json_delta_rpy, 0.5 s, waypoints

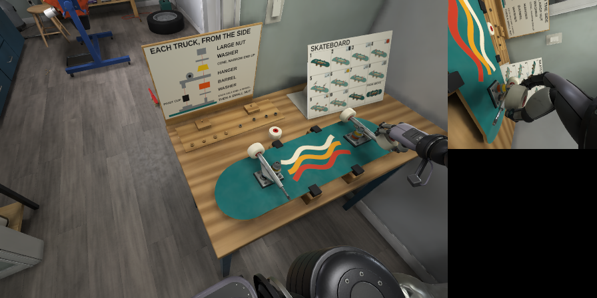R 270 -650 169, 33 -46 -83, 94 14 30, 48, tips 13 9 104, 20 69 105, 5 69 105, -8 36 47. Base. Head -25 52. Camera 117 -35 635, 56 -26 -79, -42 -91 0

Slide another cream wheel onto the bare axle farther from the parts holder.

{"arm": {"position": {"x": -18.4, "y": -20.0, "z": -3.1}, "rotation": {"roll": 28.9, "pitch": -8.3, "yaw": -29.1}, "grip": 0.41, "thumb": {"thumb_x": 0.8, "thumb_y": 15.3, "thumb_z": -1.9}, "index": {"index_x": -0.8, "index_y": -8.1, "index_z": -0.8}, "middle": {"middle_x": -0.1, "middle_y": -7.1, "middle_z": -1.6}, "ring": {"ring_x": 0.0, "ring_y": 0.0, "ring_z": -0.1}}, "base": {"forward": 0.0, "left": -0.2, "turn_left": 0.0}}
